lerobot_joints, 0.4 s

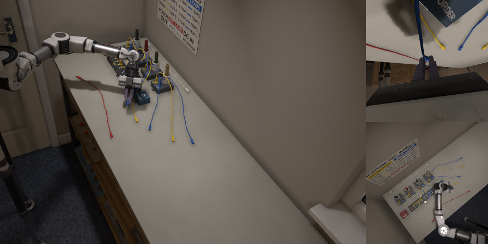R joints -45 85 93 84 -128 -85 -90, 732 -93 918, -39 -55 -74, 81 -58 1, 11. Torso joints 662. Base. Camera 228 -1294 2047, 42 59 -69, 86 -49 10
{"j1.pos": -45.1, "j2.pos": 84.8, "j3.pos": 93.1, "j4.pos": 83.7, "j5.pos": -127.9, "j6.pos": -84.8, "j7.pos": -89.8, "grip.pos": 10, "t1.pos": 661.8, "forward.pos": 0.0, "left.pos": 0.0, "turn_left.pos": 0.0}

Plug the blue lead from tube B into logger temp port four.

{"j1.pos": -44.1, "j2.pos": 93.0, "j3.pos": 92.2, "j4.pos": 87.0, "j5.pos": -121.3, "j6.pos": -89.1, "j7.pos": -86.8, "grip.pos": 0, "t1.pos": 661.6, "forward.pos": 0.0, "left.pos": 0.0, "turn_left.pos": 0.0}
